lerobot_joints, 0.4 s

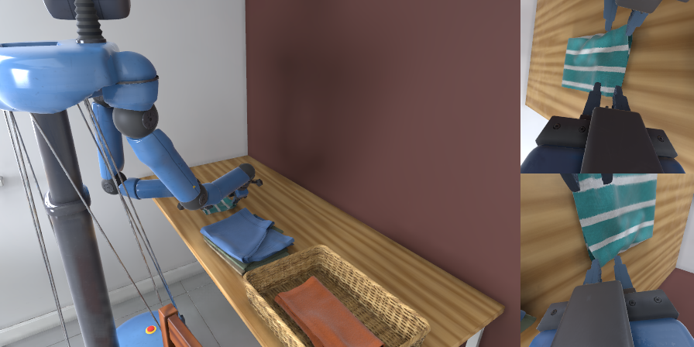R joints -27 25 67 33 -75 -155, 533 149 54, 2 60 -80, 2 80 60, 27. L joints -39 -12 109 -45 -92 24, 408 153 58, 49 52 -71, -2 -80 -60, 24. Torso joints 690. Base. Camera -108 -1175 805, 47 79 -39, 86 -51 0
{"right_j1.pos": -27.2, "right_j2.pos": 24.9, "right_j3.pos": 66.7, "right_j4.pos": 33.1, "right_j5.pos": -74.5, "right_j6.pos": -155.4, "right_grip.pos": 28, "left_j1.pos": -39.0, "left_j2.pos": -11.7, "left_j3.pos": 109.0, "left_j4.pos": -45.0, "left_j5.pos": -92.2, "left_j6.pos": 24.0, "left_grip.pos": 26, "t1.pos": 690.0, "forward.pos": 0.0, "left.pos": 0.0, "turn_left.pos": 0.0}

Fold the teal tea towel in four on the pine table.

{"right_j1.pos": -28.5, "right_j2.pos": 25.2, "right_j3.pos": 72.5, "right_j4.pos": 26.8, "right_j5.pos": -83.0, "right_j6.pos": -144.4, "right_grip.pos": 28, "left_j1.pos": -33.4, "left_j2.pos": -15.1, "left_j3.pos": 119.1, "left_j4.pos": -35.3, "left_j5.pos": -90.9, "left_j6.pos": 14.5, "left_grip.pos": 30, "t1.pos": 690.0, "forward.pos": 0.0, "left.pos": -0.1, "turn_left.pos": 0.0}
